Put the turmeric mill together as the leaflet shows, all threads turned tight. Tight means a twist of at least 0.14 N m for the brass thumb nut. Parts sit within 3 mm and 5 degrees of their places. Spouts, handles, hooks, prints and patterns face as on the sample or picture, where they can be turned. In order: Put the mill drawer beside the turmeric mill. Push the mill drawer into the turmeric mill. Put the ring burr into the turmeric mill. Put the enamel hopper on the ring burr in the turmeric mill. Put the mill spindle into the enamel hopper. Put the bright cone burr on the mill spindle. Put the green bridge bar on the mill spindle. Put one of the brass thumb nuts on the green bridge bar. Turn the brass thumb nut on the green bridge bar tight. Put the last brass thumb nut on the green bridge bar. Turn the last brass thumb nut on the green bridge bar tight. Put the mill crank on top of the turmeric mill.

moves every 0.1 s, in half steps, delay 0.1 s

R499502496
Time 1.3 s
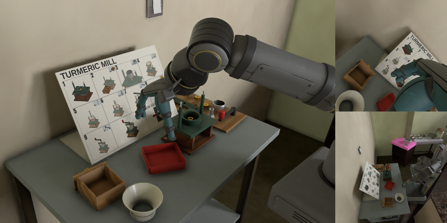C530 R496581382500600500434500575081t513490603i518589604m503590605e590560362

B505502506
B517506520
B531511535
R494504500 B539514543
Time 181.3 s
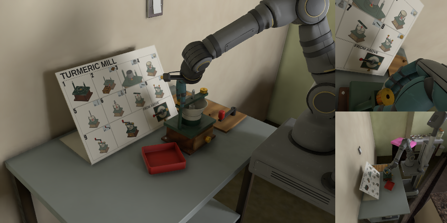C530 R514614471500600499479501598032t513517605i518562605m503561605e592535460

R502500493500370500500
R502498496501388502500
R498498497500402503500
R497498500501410504500e519500526
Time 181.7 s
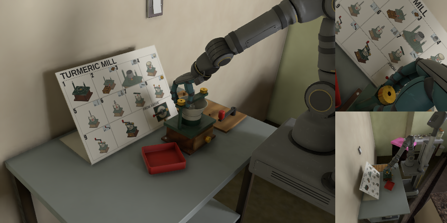C530 R515615470502600499414502551032t513517605i518562605m503561605e607529454

R496498501502410503500
R497496500502410503500
R499494498500400503500
R499492498498386504500e516572687
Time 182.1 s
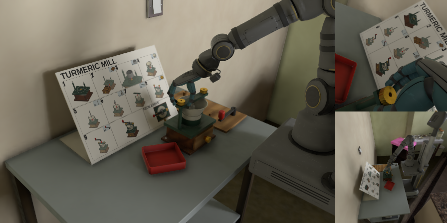C530 R515615470502600500401502511032t513517605i518563605m503561605e608530461

R500492500497372502500e500606696
R501496502498362501500
R501502502498358501500
R503504500498356501500
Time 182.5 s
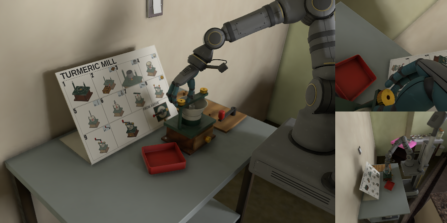C530 R515614470501600500422501438032t513517605i518562605m503561605e607549496

R502506499498372501500
R503506498500414500500
R503504498500456500500
hold
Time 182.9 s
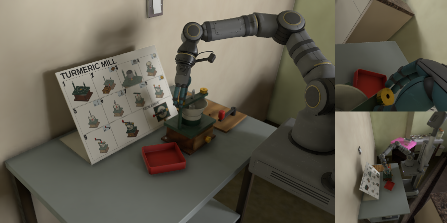C530 R514614470500600500472500404032t513517605i518562605m503561605e597561502

Rt500505500i500495500m500496500
Rt500505500
Rt500502500i500499500m501500500
Rt500512497i500493498m500497499
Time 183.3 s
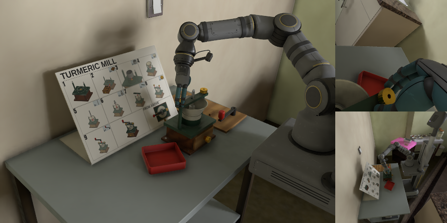C530 R515614470500600500478500402025t513520605i518558605m503558605e595562502

Rt502523493i499486496m500493498
Rt503531486i499480492m500489496
Rt503526489i499484494m500492497
Rt502523491i499485495
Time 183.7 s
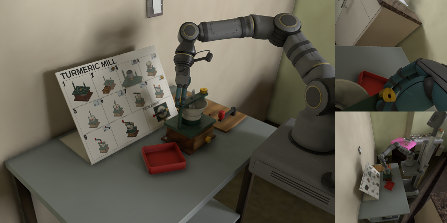C530 R515615470500600500478500402018t513525604i518555605m503556604e595562502

R499498496500516500500t503527488i499482493m501490497
R499498496500556500500t503528487i500481493
R498498494500598500500
R499498496500626500500t502529487
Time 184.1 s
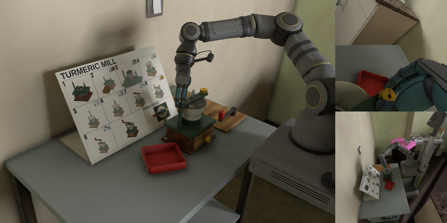C530 R515614470500600500463500407017t514525604i519554605m504556605e601557501

R499498496500636500500
R499498496500638500500t503529486
R498500497501634502500
R498502497501622502500
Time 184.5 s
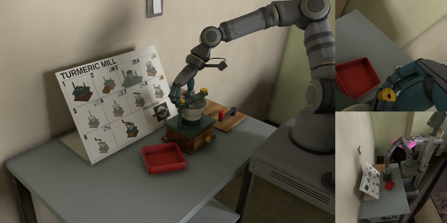C530 R515614470501600500409501458016t511525604i521553604m504556605e610537482

R497502500501610502500
R497500500501600502500t506527488i496486494
R500498500501594502500t508530486i496484493
R500498503501588502500
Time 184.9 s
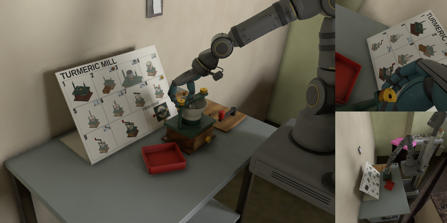C530 R514615469501600500402501518017t509525603i520553604m504556604e608529456

R501498504501592502500t511530486m500489496
R499498506503606500500t511529487
R499498506503624500500
R500498507504636499500
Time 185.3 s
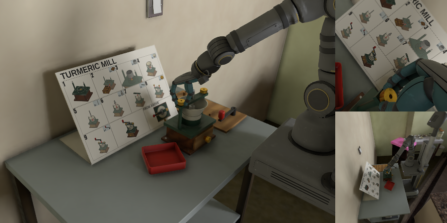C530 R514615469501600498424502565017t509526603i518553604m504557605e603530456

R502498506504642499500
R505498506506642498500
R509498506505640496500m500487495
R514500505504630495500t500526487i499484493m500486496
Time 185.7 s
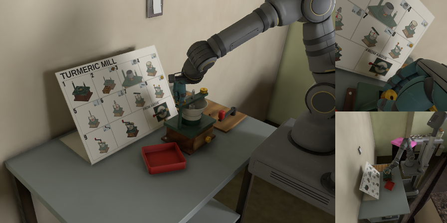C530 R512615470499600498491502600007t518533602i518548603m504557605e587537462

R517498500504616495500t497517491
R517498493502598496500i500486494m500488496
R514500489501580494500t496513493i500487494m500488496
R512500489502552496500t496515492i499487494m500487495
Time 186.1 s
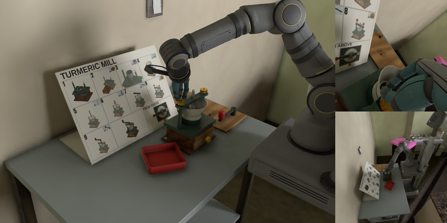C530 R513614472499600500552501585000t522542599i519544603m504553605e576545462

R509502488500528497500
Ri496485493
Rt496514492i502485493m500489495
Rt496511494
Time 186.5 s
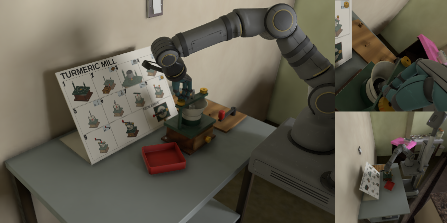C530 R514614473499600501566500575000t522547597i516544603m504549604e574547462

hold
hold
Rm499490496
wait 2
Rt493503498i502490496m500493497
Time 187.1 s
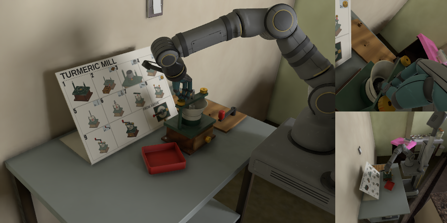C530 R514614473499600501567500575000t523548597i515544603m504549605e574547462

Rt492496501i501495499m500495498
R503502480t491489504i501500501m499498499
Rt490485505i500503502m499498499
hold
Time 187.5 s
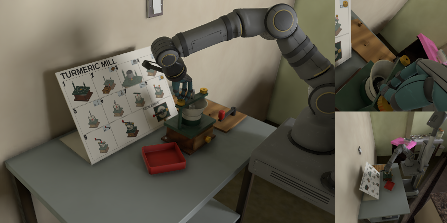C530 R514614472499600501567500575000t523543599i517546604m504552606e574547462

Rt493487504i500504501m500498499
R502502486t492482505i500507500m500503499
R502498489t491475506i500512501m500509500
R502492489t491473506i500513500m500510500
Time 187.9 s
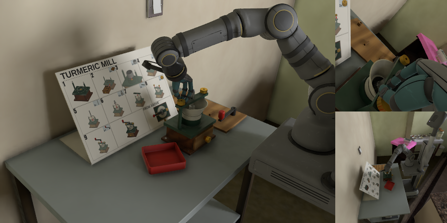C530 R514614472499600501567500574003t524539599i517554606m503555605e574547462

R502490489499490496500t489473506i501508500
R502494489499472496500t488473505e512490503
R502498493500446497500t487481501e528476504
R502498496500416500500t496497500
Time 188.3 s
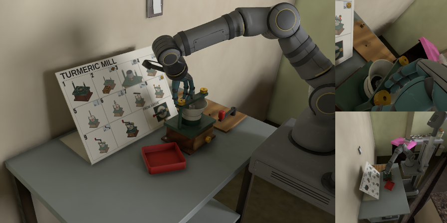C530 R514612471500600500560500580037t514512605i518562606m503562605e575546462

R502500493500394500500t500505500
R501500492500382500500t503508500
R502502493502396499500
R501502494502432499500
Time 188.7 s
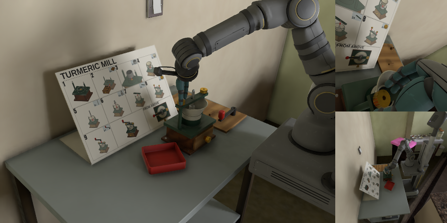C530 R514612470500600500500500600035t512515605i518562606m503562605e588536461

R500500497502466499500
hold
R500500497
hold
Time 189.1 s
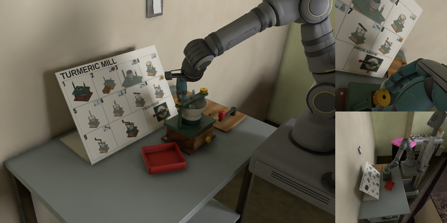C530 R515612470501600500485500599034t512516605i518562606m503562605e591535460

Rt500502500i500496500m500497500
R499506496t500505500m500495500
R498512497i500494500m500495500
R498512497498500501500t500505500i500493500m500495500
Rt500505500i500493500m500495500
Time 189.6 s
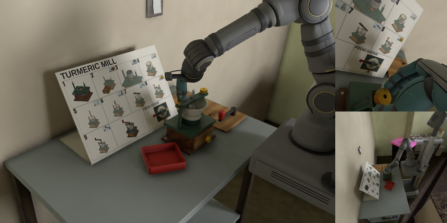C530 R514614470500600500485500599025t513520605i518557606m503558605e591535460

Rt500505500i500498499m500495500
Rt500499500m500494500
Rt501506498i499492498m500498499
Rt502519494i499483495m500495497
Rt503530488i498477491m501491495
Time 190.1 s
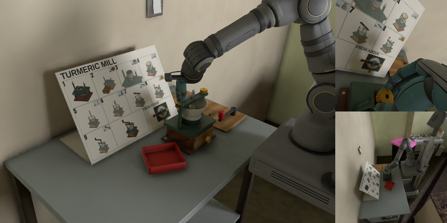C530 R514614470500600500485500599019t513523604i518554606m503554605e591535460

Rt504532486i498475490m501489495
R502500496500506500500
R504500495500516500500i502475489
R502500496500548500500i498476489
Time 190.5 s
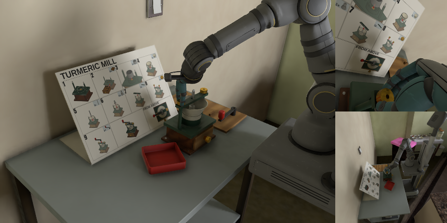C530 R514614470500600500488500599016t513524604i520553606m504553605e590535460

R499500496500582500500
R499502496502602499500e421554514
R502502496502602499500
R504500495502576499500
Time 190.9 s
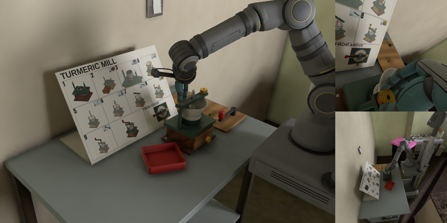C530 R513614471499600500535501594016t504525603i520551605m504555605e580542462

R505500494502544499500t514531486i497479490m500487494
Rt517530486
hold
Rt519531486
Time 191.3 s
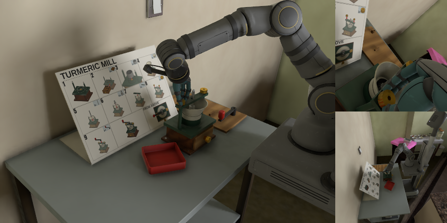C530 R514614471499600501551500586016t503524603i516552605m504554605e576545462

hold
Rt511519495i501487496m499493498
R504498492t500502500i500498500m500499500
Rt499499500i499500500m500501500
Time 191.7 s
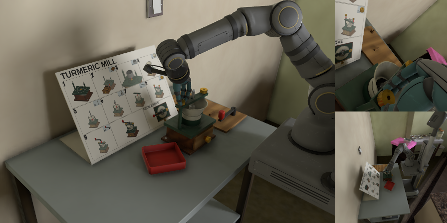C530 R514614471500600501552500586018t504524603i517553606m504555605e576545462

Rt499498499i499501499m501501499
Rt500498499i499501499m500502499
Rt500497500i499501500m500502500
Rt503494500i500507499m500507500
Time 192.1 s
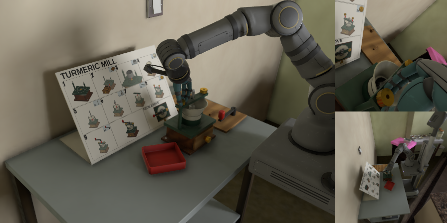C530 R514614470500600501552500585023t503521603i516557606m504557605e576545462

Rt506495501i501507499m499506500
Rt507497501i501506499m499503500
Rt506499501i501501500
R499498498
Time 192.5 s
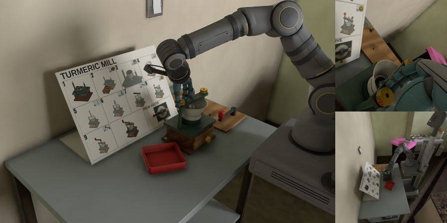C530 R514614470500600500552500585034t510516604i517563605m504562605e576545462

R500482497500498500500
R500462500500494500500t501501500
R503448508500486500500
R507442520500478500500
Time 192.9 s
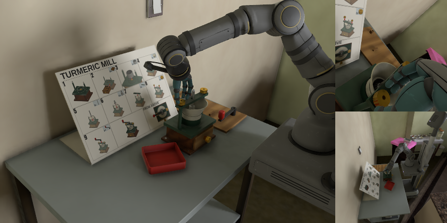C530 R514609471500600500550500587033t512517604i517562605m504562605e578543462

R514448542500468500500
R521458562500460500500t501497500i501503500m500503500
R528474581500456500500
R533490592502454499500i500502500m500502500
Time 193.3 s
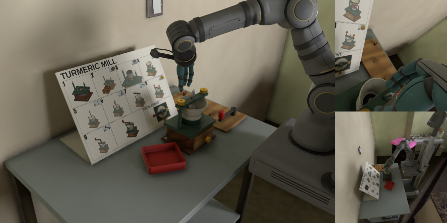C530 R517602480500600499531501595036t513515604i518564605m503564605e588537462

R541506596502452499500
R548518599500452500500
R558528596500452500500
R566536593501452502500
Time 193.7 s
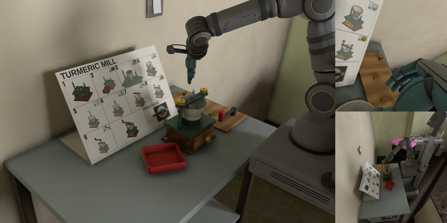C530 R524604496500600499504501600038t513514604i517565605m503565605e600532460

R574542587501452502500
R579546581501450502500
R587548575500452500500
R591550567500452500500
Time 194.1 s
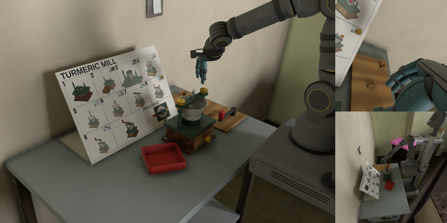C530 R537612510500600499477501597038t513514604i517565605m503565605e609529455

R597552558500452500500
R598554549501452502500
R586544536501458502500
R565534524503468500500
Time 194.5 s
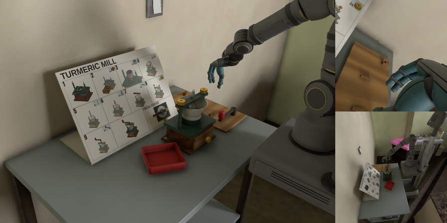C530 R550620519500600498455501589038t513514604i517565605m503565605e613529453

R551526515503476500500
R543524511503480500500
R542522509500480500500
R540524508502480499500
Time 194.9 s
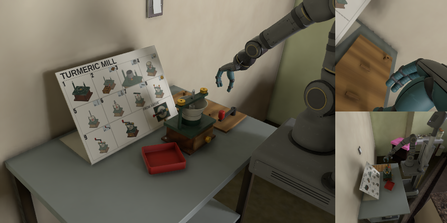C530 R560625522500600499441501581038t513514604i517565605m503565605e615528453

R538526507502480499500
R536526506502480499500
R536526506500480500500
R535526507501480502500
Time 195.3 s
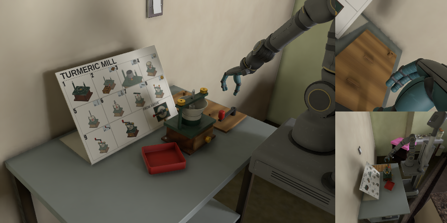C530 R566629523500600499433501574038t513514604i517565605m503565605e615529456

R534532505501480502500
R531538505503478500500
R521534502503480500500
R513522501
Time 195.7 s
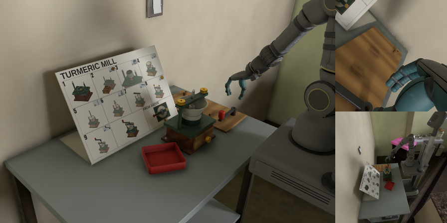C530 R571635524500600499425501566038t513514604i517565605m503565605e613529461

hold
hold
hold
hold
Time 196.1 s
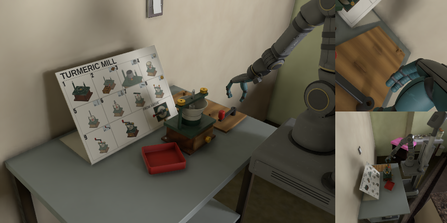C530 R572636524500600500423500564038t513514604i517565605m503565605e612530462

R499520496500498500500
R498540494500496500500
R498552494502494499500
R498554494t500503500i500498500m500497500
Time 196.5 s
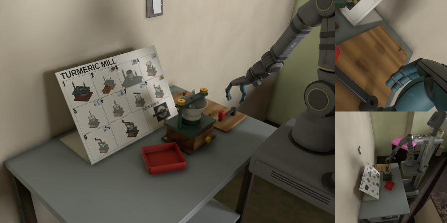C530 R572641524500600499422500563038t513514604i517565605m503565605e609531466

R499550496t500505500i500496500m500495500
R500544497i500496500
R500530497t500504500i500496500m500495500
Rt500503500i500496500m500495500
